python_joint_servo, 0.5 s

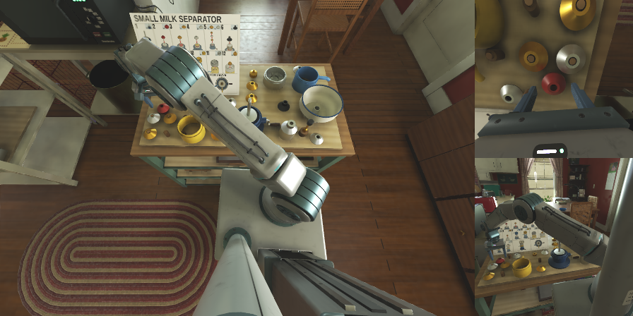R joints -58 58 -12 61 11 62 37, 464 528 55, 0 -1 -100, -18 98 -1, 69. Torso joints 453. Base. Head 3 69. Camera -21 153 678, 36 2 -93, 5 -100 0
arm.servo_j([-1.020, 1.017, -0.204, 1.065, 0.184, 1.084, 0.640])
arm.gripper.move(0.069)
torso.move(0.453)
base.move(0.000, 0.000, 0.000)
head.move(0.053, 1.201)

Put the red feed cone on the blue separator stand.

arm.servo_j([-1.017, 1.046, -0.199, 1.075, 0.186, 1.045, 0.638])
